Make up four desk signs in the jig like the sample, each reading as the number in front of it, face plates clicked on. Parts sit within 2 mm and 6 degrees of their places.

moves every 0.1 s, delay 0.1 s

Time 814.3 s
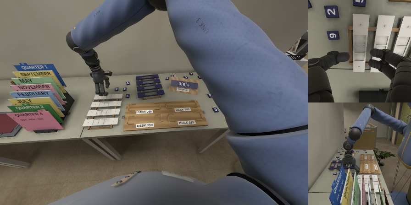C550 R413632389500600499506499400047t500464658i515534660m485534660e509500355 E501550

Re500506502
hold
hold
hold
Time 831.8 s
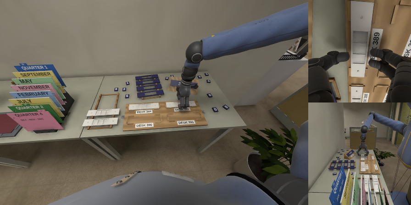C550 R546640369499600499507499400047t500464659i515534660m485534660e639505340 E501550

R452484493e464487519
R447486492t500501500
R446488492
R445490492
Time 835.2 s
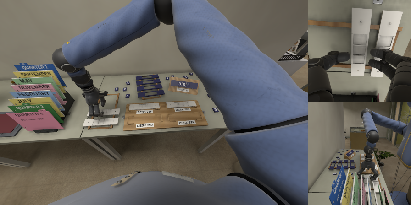C550 R415638351500600499507499400047t500465659i515534660m485534660e514508360 E501550

hold
R501509500500501500500
R502518500
R501519500500501500500
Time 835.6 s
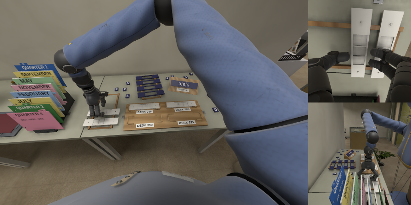C550 R415642352500600499506499400047t500465659i515534660m485534660e514511361 E501550

R500512500
R500507499
R500504498
hold
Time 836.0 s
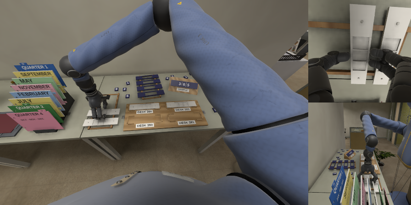C550 R415646352500600499506499400047t500465659i515534660m485534660e513514361 E501550

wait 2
Rt500504500i500496500m500496500
hold
Rt500503499i500495500m500495500
Ri500499500m500499500
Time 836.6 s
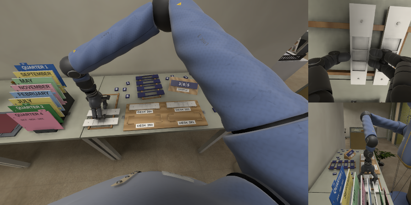C550 R415646352500600499506499400042t500467659i515532660m485532660e513514361 E501550

Rt500504498i500498499m500498499
hold
R500496500t500504499i500497499m500497499
R500490499
R507485498t500504499e508488499
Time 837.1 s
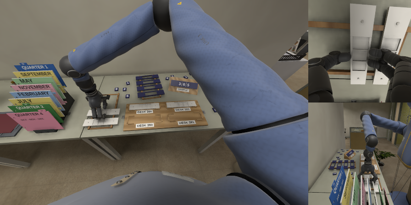C550 R415644352500600499506499400040t500468659i515531660m485531660e514513361 E501550

R520482495i500497499m500497499
R535482493t500505498i500496499m500496499
R547484491
R554488490
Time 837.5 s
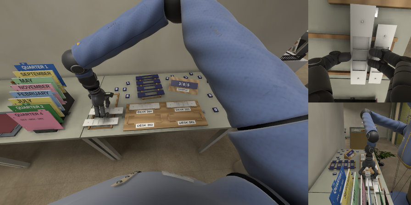C550 R428638350499600500506500400040t500468659i515531660m485531660e526506363 E501550

R555492488t500507497i500495498m500495498e549490507
R555495488e548490505
R556497488e549494504
R555500489500499499500e548497503
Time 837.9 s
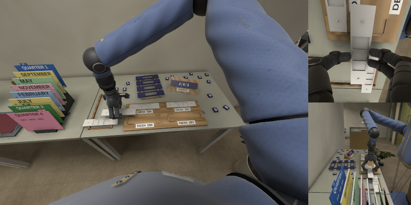C550 R451636345499600500506500400040t500468659i515531660m485531660e547502365 E501550

R556502489e548498501
R553504489e546500500
R550506489e545503500
R544508490e539505500
